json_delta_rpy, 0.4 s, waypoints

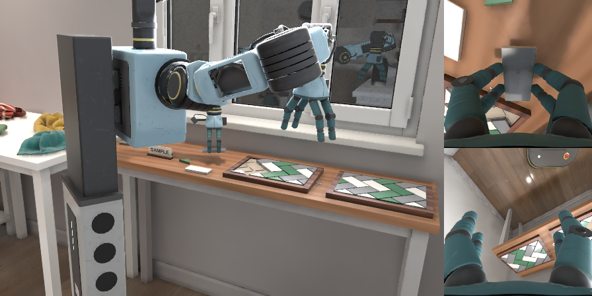R 353 -311 275, 0 0 -100, 0 100 0, 112, tips 19 -66 131, 19 66 131, -19 66 131, -19 -66 131. L 445 286 56, -2 -9 -100, 50 86 -9, 39, tips 19 28 131, 19 -27 131, -19 -28 131, -19 28 131. Base. Camera -346 -1017 506, 51 81 -28, 85 -53 3

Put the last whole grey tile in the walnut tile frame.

{"right": {"position": {"x": 0.2, "y": -0.7, "z": -0.2}, "rotation": {"roll": 0.1, "pitch": 0.0, "yaw": 0.0}, "thumb": {"thumb_x": 0.0, "thumb_y": 0.1, "thumb_z": 0.0}, "index": {"index_x": 0.0, "index_y": -0.1, "index_z": 0.0}, "middle": {"middle_x": 0.0, "middle_y": -0.1, "middle_z": 0.0}, "ring": {"ring_x": 0.0, "ring_y": 0.1, "ring_z": 0.0}}, "left": {"position": {"x": 36.0, "y": -163.1, "z": 0.2}, "rotation": {"roll": -2.3, "pitch": 2.5, "yaw": 12.1}, "grip": 0.22, "thumb": {"thumb_x": 0.0, "thumb_y": -7.3, "thumb_z": -1.5}, "index": {"index_x": 0.0, "index_y": 12.7, "index_z": -2.7}, "middle": {"middle_x": 0.0, "middle_y": 12.7, "middle_z": -2.7}, "ring": {"ring_x": 0.0, "ring_y": -13.1, "ring_z": -2.8}}}
